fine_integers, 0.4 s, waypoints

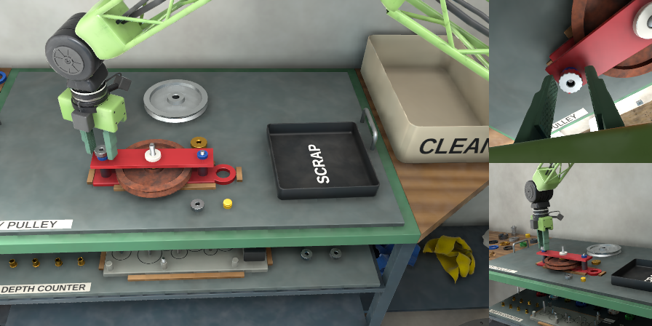R 1058 132 80, 0 0 -100, -100 0 0, 37. Camera 567 758 775, 21 -70 -68, -94 -33 4
105802,13246,8036,22191,-22210,-54,3695

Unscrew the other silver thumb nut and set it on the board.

105856,13302,8030,22216,-22185,-54,0
